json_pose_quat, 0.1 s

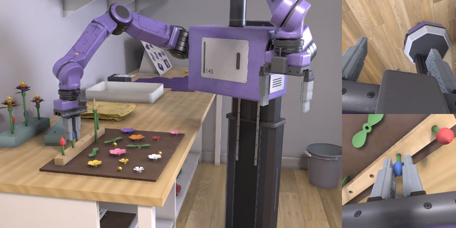R 610 -250 73, 0 0 -100, 100 0 0, 17. L 455 402 254, 0 0 -100, 0 -100 0, 94. Base. Camera 1353 845 484, -72 -64 -26, -67 74 0
{"right": {"position": [0.610, -0.250, 0.073], "rotation": [0.000, -0.707, -0.707, 0.001], "gripper": 0.017}, "left": {"position": [0.455, 0.402, 0.254], "rotation": [0.000, -1.000, 0.000, 0.000], "gripper": 0.094}, "base": [0.000, 0.000, 0.000]}

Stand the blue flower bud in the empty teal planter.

{"right": {"position": [0.611, -0.254, 0.101], "rotation": [0.000, -0.708, -0.706, 0.001], "gripper": 0.014}}
